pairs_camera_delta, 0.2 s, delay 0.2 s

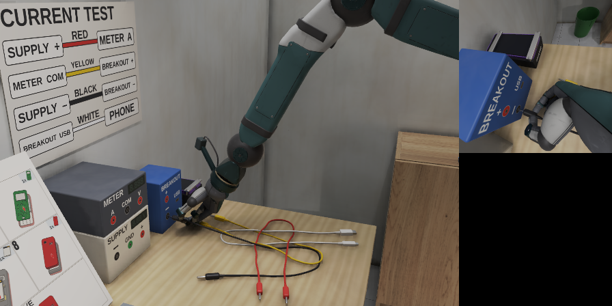R -114 158 1000, -79 60 -11, 22 45 87, 2, tips 18 34 106, 19 56 108, 6 46 62. Base. Camera 1330, 0 -94 -33

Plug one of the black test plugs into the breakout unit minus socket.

position x=-8 y=-1 z=+3 rotation rx=-0.1 ry=+0.0 rz=+0.0 grip=-2 thumb thumb_x=+1 thumb_y=+11 thumb_z=-6 index index_x=+2 index_y=-11 index_z=-7 middle middle_x=+0 middle_y=-1 middle_z=+1
